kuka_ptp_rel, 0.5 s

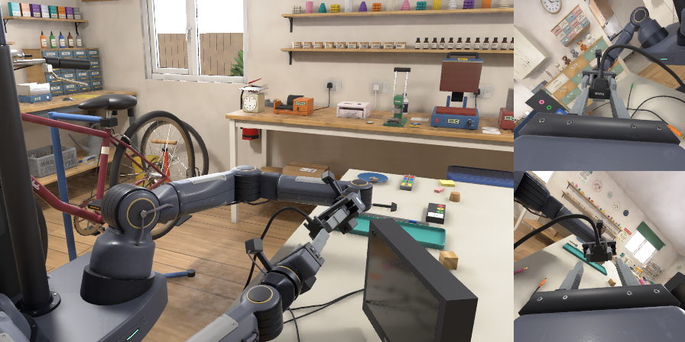R joints 11 103 80 81 -17 17 49, 479 282 958, 0 99 13, 73 -9 68, 61. L joints -114 -73 -97 58 -5 104 46, 481 344 964, -9 -100 -4, -73 9 -68, 39. Torso joints 433. Camera 750 -471 1358, -45 84 -29, 88 47 0

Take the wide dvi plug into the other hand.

R: PTP_REL {A1 -4.68, A2 0.95, A3 1.07, A4 -4.50, A5 0.69, A6 0.56, A7 -0.63}
L: PTP_REL {A1 0.01, A2 0.01, A3 0.01, A4 0.05, A5 0.00, A6 -0.04, A7 0.01}
L: GRIP(1.4)
